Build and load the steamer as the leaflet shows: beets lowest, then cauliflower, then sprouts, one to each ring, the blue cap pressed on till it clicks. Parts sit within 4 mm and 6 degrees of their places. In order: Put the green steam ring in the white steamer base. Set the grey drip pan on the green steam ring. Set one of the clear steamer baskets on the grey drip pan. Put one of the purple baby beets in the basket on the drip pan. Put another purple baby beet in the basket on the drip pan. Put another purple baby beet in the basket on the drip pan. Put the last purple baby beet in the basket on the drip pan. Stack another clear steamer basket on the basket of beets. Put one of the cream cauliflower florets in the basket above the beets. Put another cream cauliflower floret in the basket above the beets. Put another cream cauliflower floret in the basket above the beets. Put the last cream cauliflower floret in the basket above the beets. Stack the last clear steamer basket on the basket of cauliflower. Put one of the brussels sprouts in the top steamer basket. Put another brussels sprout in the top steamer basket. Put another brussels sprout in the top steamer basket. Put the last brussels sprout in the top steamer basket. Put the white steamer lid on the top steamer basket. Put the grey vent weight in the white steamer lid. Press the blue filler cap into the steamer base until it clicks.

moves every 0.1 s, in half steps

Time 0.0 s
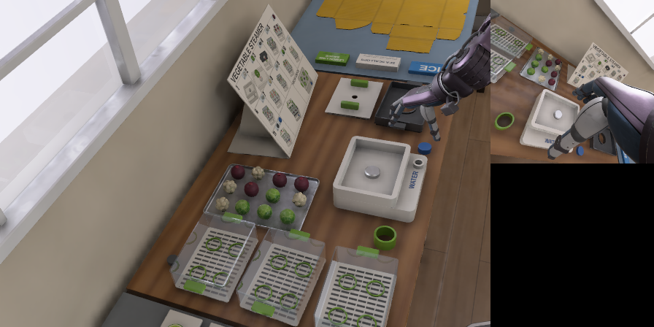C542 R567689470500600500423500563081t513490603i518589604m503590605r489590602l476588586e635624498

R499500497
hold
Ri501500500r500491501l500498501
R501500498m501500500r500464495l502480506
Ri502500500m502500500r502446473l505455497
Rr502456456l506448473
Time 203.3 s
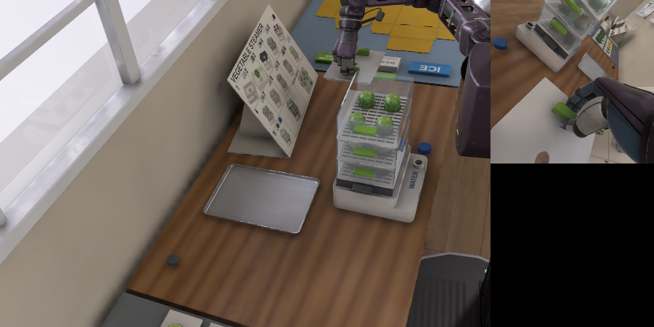C542 R550723585502600506462507408011t513526604i520550605m505550605r492534548l482534544e619690614

R499404473e492428494
R498408460e495422491
R499412447e490434489
R499420436499500502500e484444486
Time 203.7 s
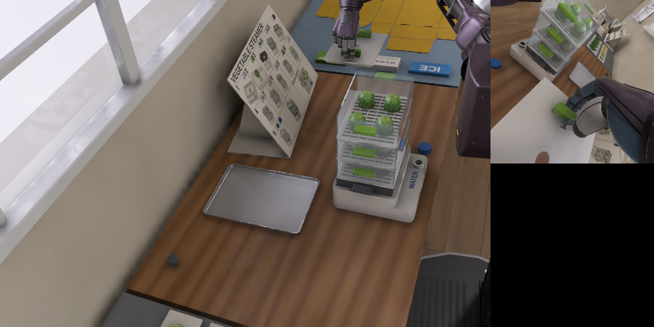C542 R549705577502600506462507408011t513526604i520550605m505550605r492534548l482534544e616676612

R498428429
R498432425499500502500
R498436420
R498440416499500502500
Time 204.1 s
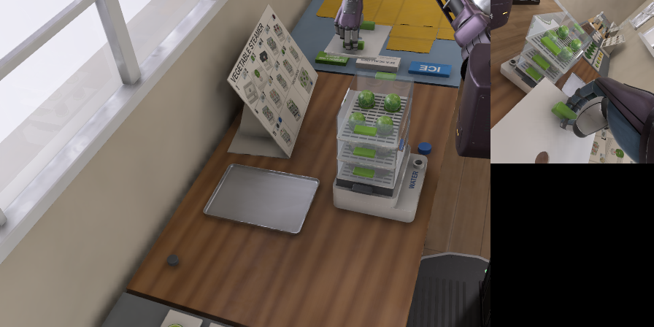C542 R549691563501600506462506408011t513526604i520550605m505550605r492534548l482534544e611667609

R498442414e469452476
R499446412499500502500r500501499l500501499e471450472
R497450411e469450467
R499456408498498504500e468454464
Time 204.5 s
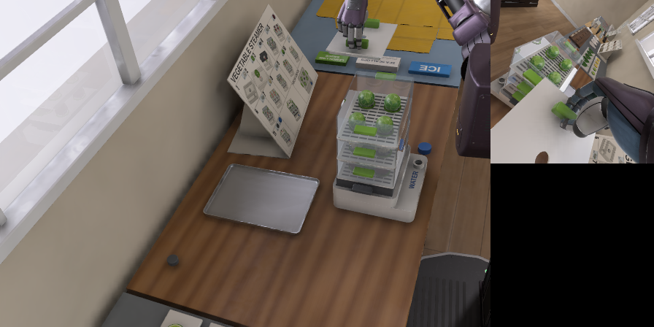C542 R549679545500600506462505408011t513526604i520550605m505550605r492535547l482535543e604656603

R497460407e467454461
R498466405499500502500e465454456
R497472403499500502500e466456452
R499480402498500504500e466458448
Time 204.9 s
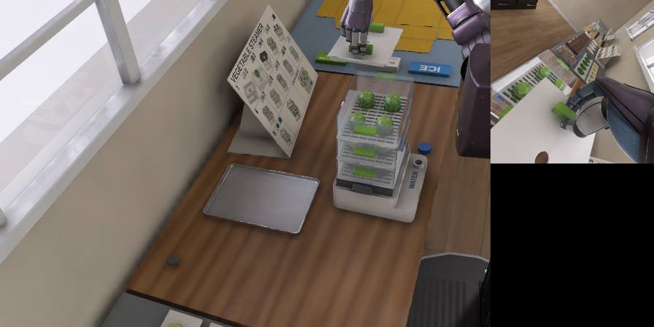C542 R548673528499600505463504407011t513526604i520550605m505550605r492535547l482535543e597646593

R498486399e467460446
R498494399e465462441
R498502399499500502500e466464437
R498510401500500504500e469470436
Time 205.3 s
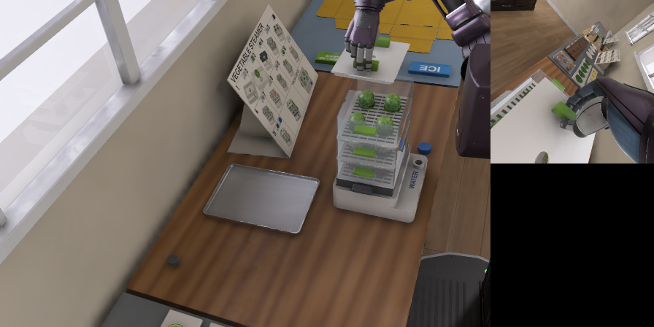C542 R548671505497600505463503407011t513526604i520550605m505550605r492535547l482535543e590638581

R499520408e470476439
R498530429e476486455
R499534454497500501500e484492471
R499524478
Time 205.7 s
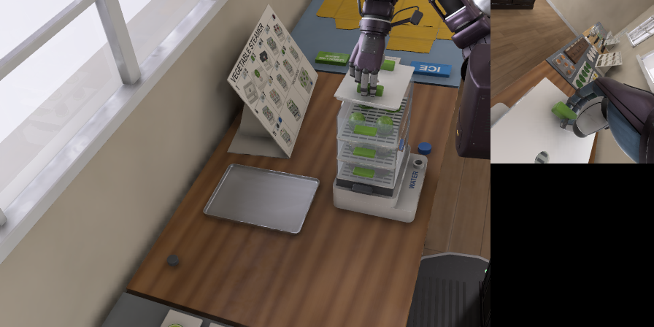C542 R548676490496600505463503407011t513526604i520550605m505550605r492535547l482535543e584634570

hold
hold
hold
R499506497508498497500
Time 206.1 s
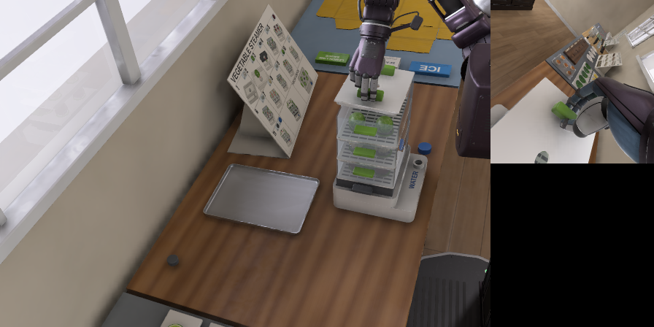C542 R548678489495600504463502407011t513526604i520550605m505550605r492535547l482535543e584634570

R500514496513498495500
R498518495511498496500
R500518496
R501516498503500499500
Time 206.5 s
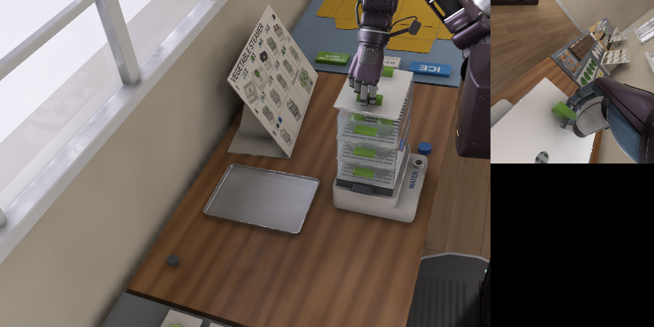C542 R547681489498600510464508407011t513526604i520550605m505550605r492535547l482535543e582635568

R503514499
R506508501
R508504501
R506506501502500496500
